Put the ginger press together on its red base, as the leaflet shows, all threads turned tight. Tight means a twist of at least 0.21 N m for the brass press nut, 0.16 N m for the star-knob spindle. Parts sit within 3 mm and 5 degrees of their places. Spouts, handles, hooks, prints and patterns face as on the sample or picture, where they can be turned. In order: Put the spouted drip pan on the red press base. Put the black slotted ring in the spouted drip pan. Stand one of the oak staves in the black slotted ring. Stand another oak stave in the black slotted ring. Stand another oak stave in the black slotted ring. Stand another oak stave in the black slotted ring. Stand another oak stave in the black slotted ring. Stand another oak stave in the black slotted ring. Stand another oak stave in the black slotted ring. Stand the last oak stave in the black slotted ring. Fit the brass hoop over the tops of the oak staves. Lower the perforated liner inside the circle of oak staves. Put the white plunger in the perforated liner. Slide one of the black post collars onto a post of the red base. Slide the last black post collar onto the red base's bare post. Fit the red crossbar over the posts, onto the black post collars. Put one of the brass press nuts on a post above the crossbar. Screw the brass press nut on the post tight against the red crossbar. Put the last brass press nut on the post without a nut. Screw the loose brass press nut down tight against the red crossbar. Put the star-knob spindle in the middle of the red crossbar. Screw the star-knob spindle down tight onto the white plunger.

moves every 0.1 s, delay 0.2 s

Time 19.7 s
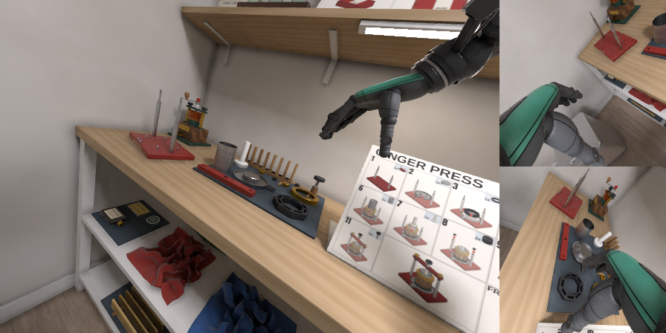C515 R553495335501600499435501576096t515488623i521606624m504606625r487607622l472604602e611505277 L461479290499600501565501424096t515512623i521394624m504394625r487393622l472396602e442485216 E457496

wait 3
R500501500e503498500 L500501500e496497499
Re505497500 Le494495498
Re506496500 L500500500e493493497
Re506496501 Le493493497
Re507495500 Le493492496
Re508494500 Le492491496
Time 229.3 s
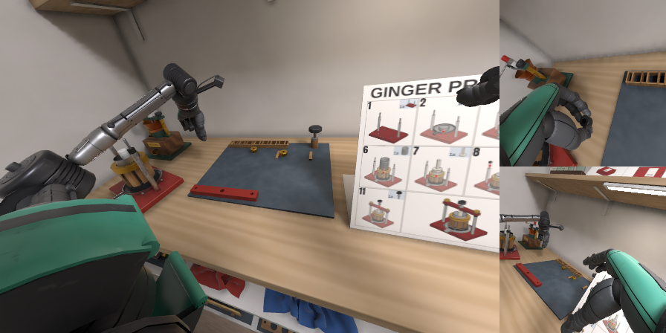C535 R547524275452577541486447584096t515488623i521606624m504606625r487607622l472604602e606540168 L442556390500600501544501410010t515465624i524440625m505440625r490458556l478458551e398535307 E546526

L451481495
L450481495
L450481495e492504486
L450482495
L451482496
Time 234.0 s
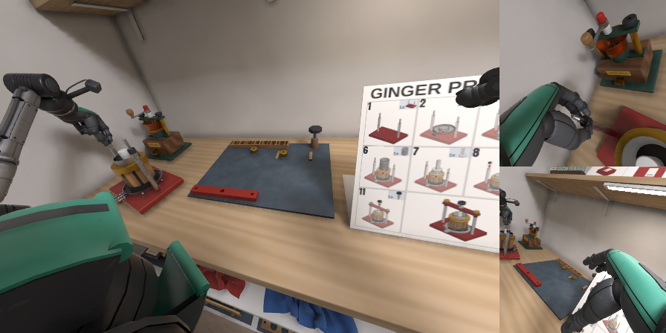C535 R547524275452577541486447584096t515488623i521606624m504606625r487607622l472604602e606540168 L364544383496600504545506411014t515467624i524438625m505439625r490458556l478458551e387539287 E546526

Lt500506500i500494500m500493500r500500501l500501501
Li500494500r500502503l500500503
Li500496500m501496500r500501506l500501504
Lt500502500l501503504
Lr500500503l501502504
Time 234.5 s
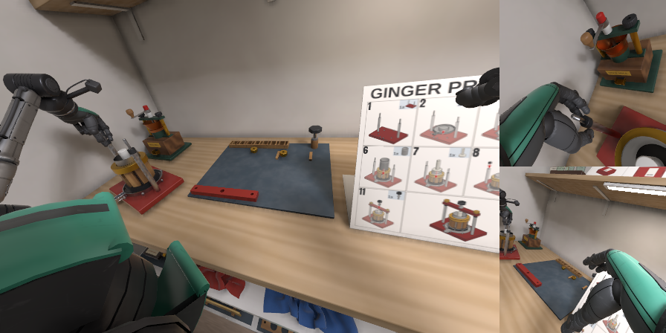C535 R547524275452577541486447584096t515488623i521606624m504606625r487607622l472604602e606540168 L364544383496600504545506411026t514473624i524432625m505432625r490460559l478459554e387539287 E546526

L500497500r500500502l501501504
L501494500t501504500i500497500m500496500r500500502
L506491501500501500500t501508500i500493500m500492500r500500502
L513489501500502500500m500493500r500500502l500500501
L523488500500505500500r500500502
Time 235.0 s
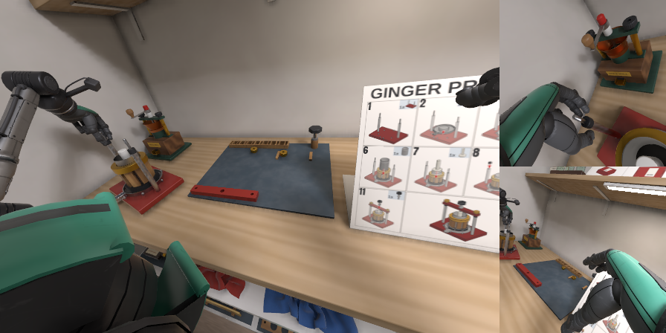C535 R547524275452577541486447584096t515488623i521606624m504606625r487607622l472604602e606540168 L365542383496600504544506410033t515477624i524429625m506429625r490460564l479461559e387539288 E546526

L532488496500507500500
L539489491499509499500
L544490485499510499500
L546491481499510499500e498506494
L546491478499511499500e499508496
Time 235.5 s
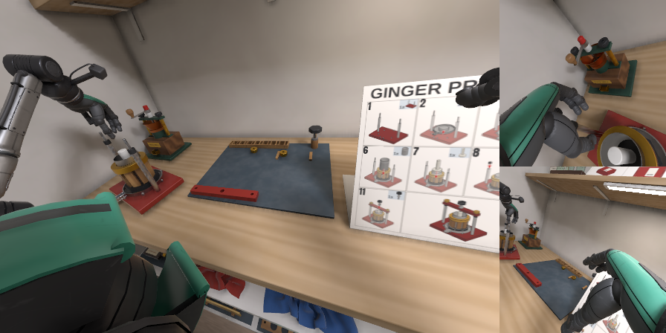C535 R547524275452577541486447584096t515488623i521606624m504606625r487607622l472604602e606540168 L383536380497600504532505405042t515482624i524425625m506425625r490460566l478461559e387539287 E546526

L546491476499511499500
L545492476499510500500
L541493479499509500500
L534493482499508499500
L524495487499506499500
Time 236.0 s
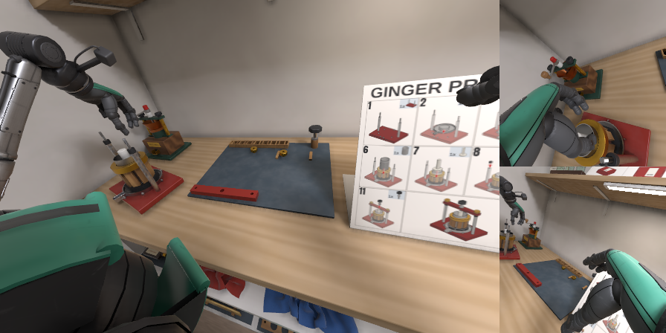C535 R547523275452577541486447584096t515488623i521606624m504606625r487607622l472604602e606540168 L407532368497600504514504401042t515482624i524425625m506425625r490460566l478461560e386541285 E546526

L516497491499504499500e498494495
L508498496
L503499498
hold
L499500500500501500500
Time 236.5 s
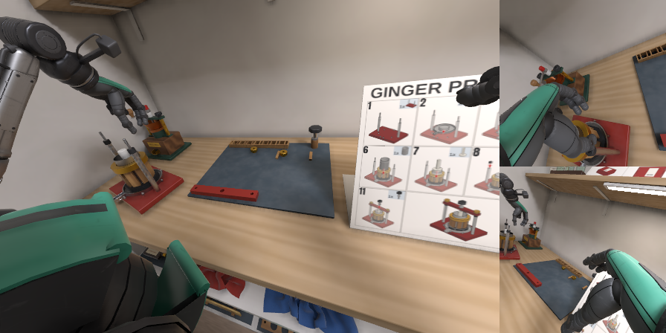C535 R547524275452577541486447584096t515488623i521606624m504606625r487607622l472604602e606540168 L414530364498600503508503400042t515482624i524425625m506425625r490460566l478461560e386539284 E546526

hold
hold
L500500500
R500500500
R500501500e498497497 Le498497497
Re497494495 L500500500e497494495
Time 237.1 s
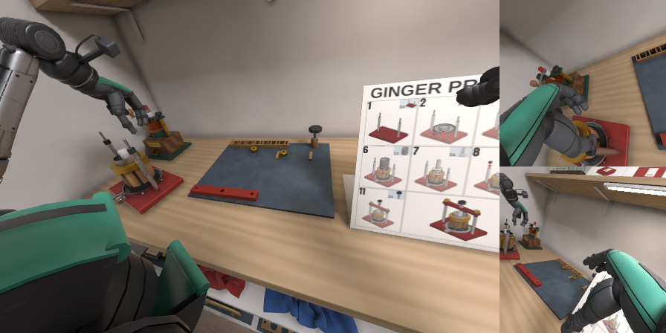C535 R547524275452577541486447584096t515488623i521606624m504606625r487607622l472604602e606540168 L414530364498600503508503400042t515482624i524425625m506425625r490460566l478461560e386539284 E546526

Re496491493 L500500500e496491493
Re495491492 Le495490492
Re494488491 Le494488491
Re493486491 L500501500e494486490
R500502500e493485491 Le494484489
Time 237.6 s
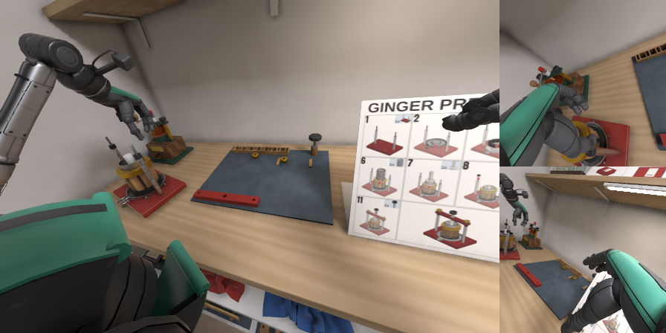C533 R550531278452577542486447583096t515488623i521606624m504606625r487607622l472604602e606543167 L418538367498600503507503400042t515482624i524425625m506425625r490460566l478461560e387543283 E546526

Re493484490 Le494483489
Re493484491 L500501500500499500500e494483490
Re493484492 L500500501e494482490
Re493483492 Le494482491
Re493483493 Le494481490
